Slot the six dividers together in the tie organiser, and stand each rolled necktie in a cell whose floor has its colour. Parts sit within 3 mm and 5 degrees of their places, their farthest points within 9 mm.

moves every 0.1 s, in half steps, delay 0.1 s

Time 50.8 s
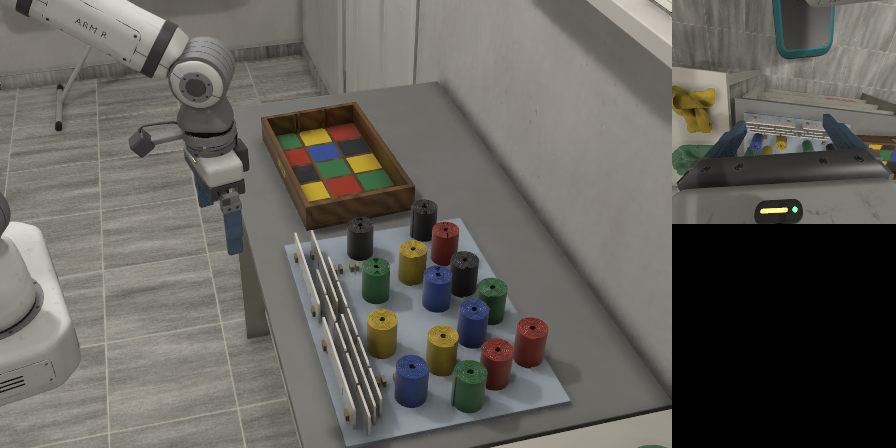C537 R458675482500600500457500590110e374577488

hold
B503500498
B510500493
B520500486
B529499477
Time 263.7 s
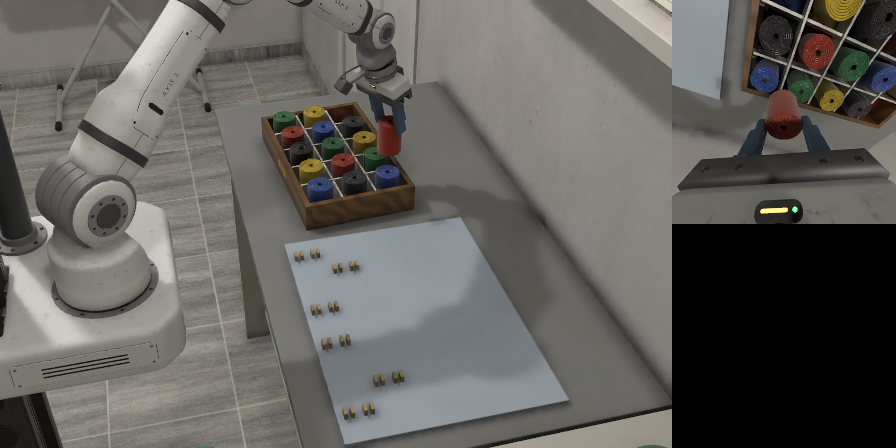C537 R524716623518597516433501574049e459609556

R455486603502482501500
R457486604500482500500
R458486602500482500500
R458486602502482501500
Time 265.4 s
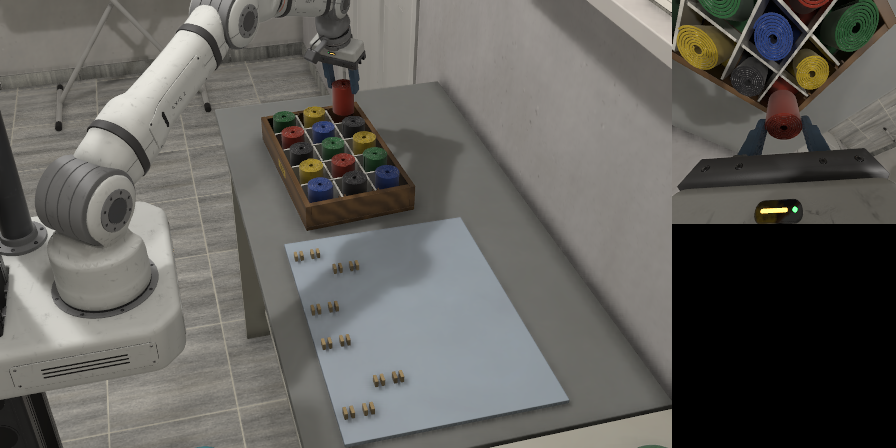C537 R502725676512597521413500548049e452641586

R500514500
R502532501
R502550501
R501554503
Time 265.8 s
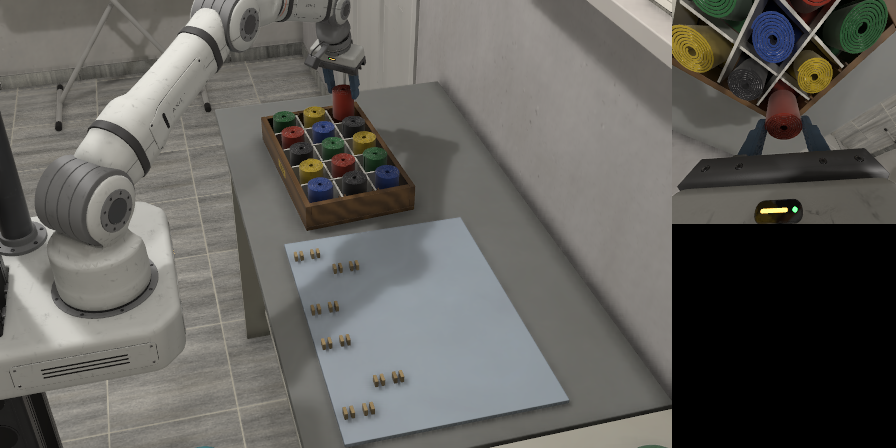C537 R502729676512597521413500548049e452643586

R500546500
R500534500
R498524499
R498516499
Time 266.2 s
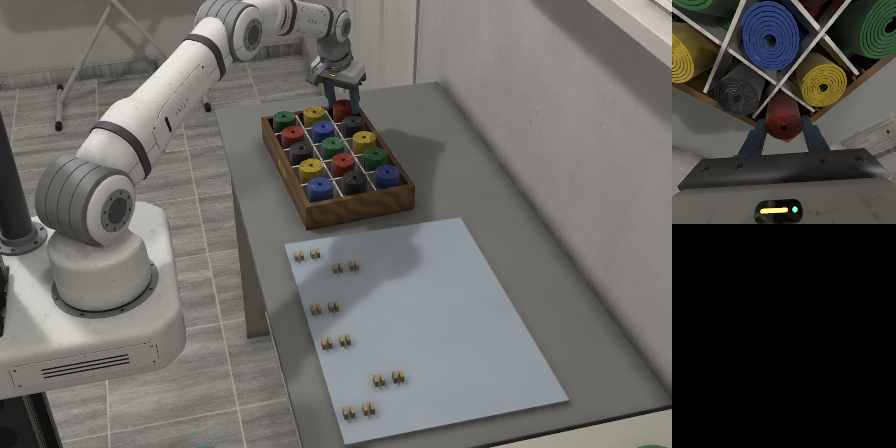C537 R502738676512597521413500548049e453648588

R500506500
hold
hold
R500500500
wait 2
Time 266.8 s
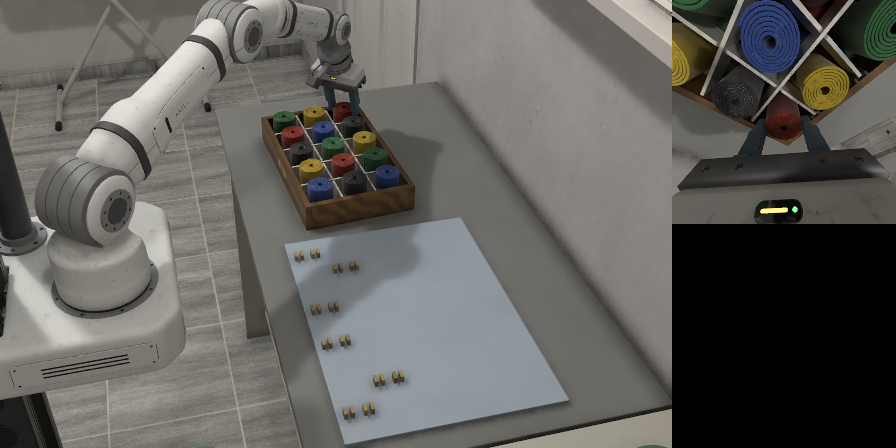C537 R502739676512597521413500548049e453649588

hold
R500500500500500500512
hold
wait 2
R500492500
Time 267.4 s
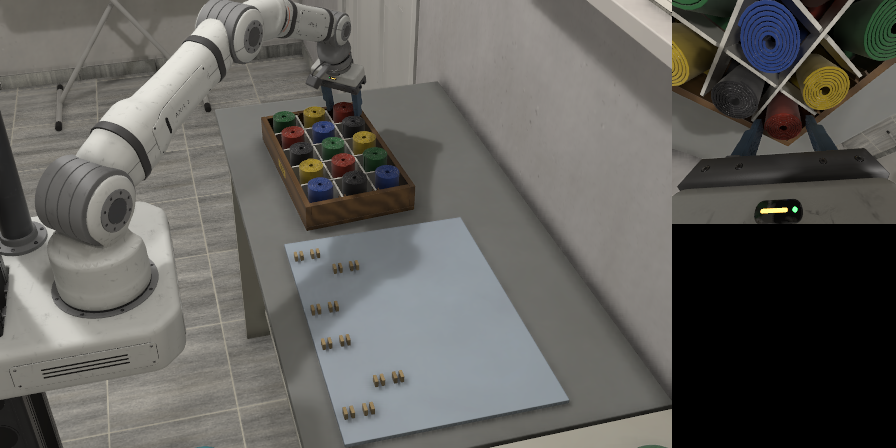C537 R502739676512597521413500548061e453649588

R500478500
R496458499
R487432495497500501500
R470420489497500503540
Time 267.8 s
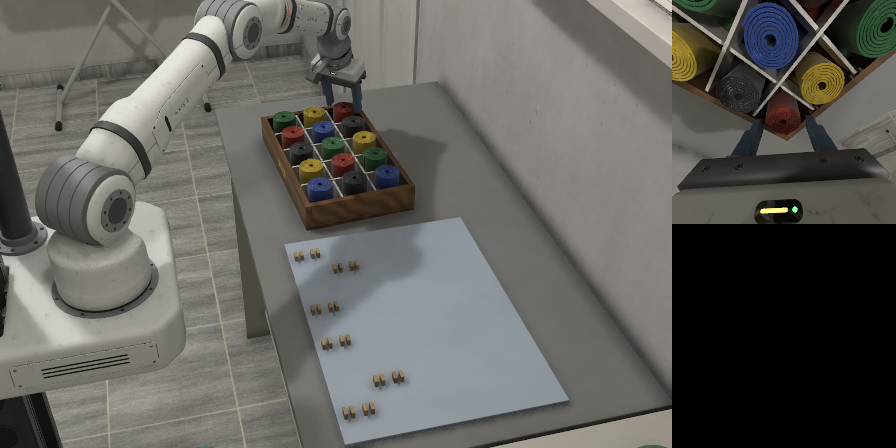C537 R502735676512597521413500549061e453646587

R444426479495500502540
R419444472492500504540
R403464468492500505536
R400480465490500505500
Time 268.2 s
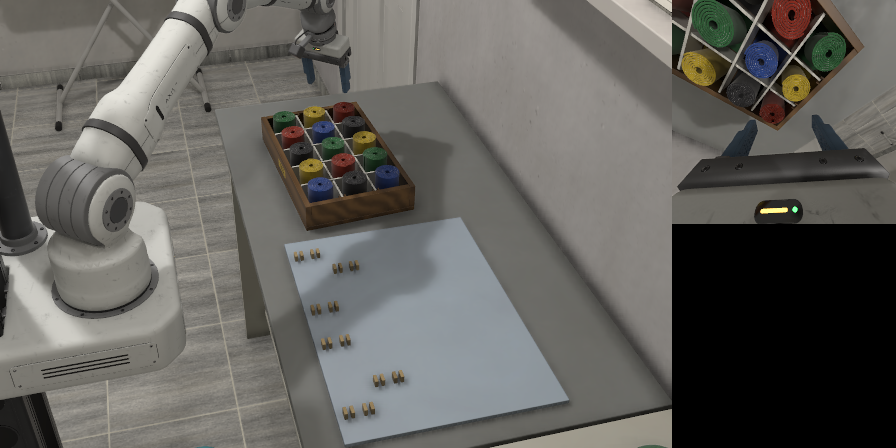C537 R491720672510598518413500548083e446631583

R396486463490500505500
R394488465489500507500
R394488463491500507500
R396490463491500507500
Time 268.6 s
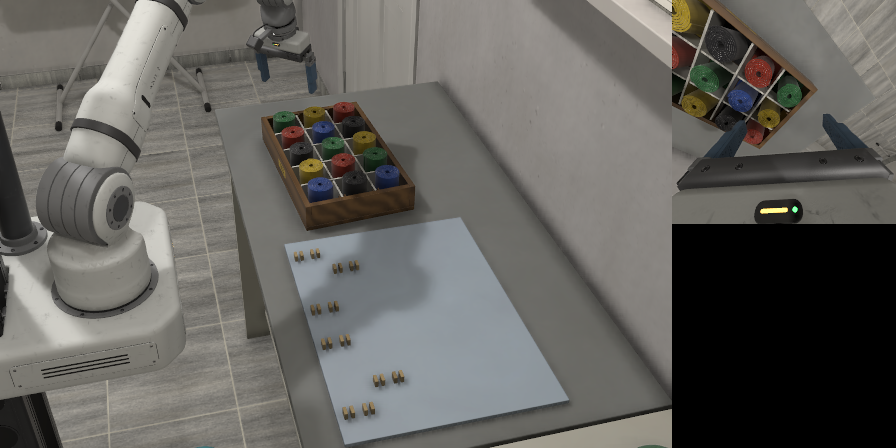C537 R469716665507599511413500549110e435618580

R396488463490500505500
R397488466490498505500
R404490466492498505500
R418492469492500505500
